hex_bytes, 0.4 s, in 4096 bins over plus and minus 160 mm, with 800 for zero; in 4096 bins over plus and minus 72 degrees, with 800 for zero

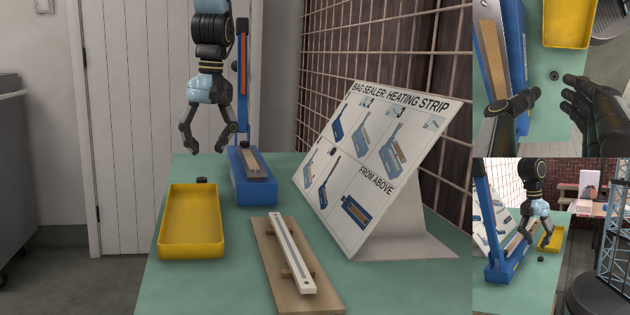R -70 229 955, -5 100 -1, -99 -5 -9, 37, tips 0 -31 176, 30 29 178, 0 29 178, -30 30 178. Camera 1094, 0 27 96, 100 -2 0

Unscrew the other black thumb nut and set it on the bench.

56D50C6ED800800800C00800800800800800800800800800800800800
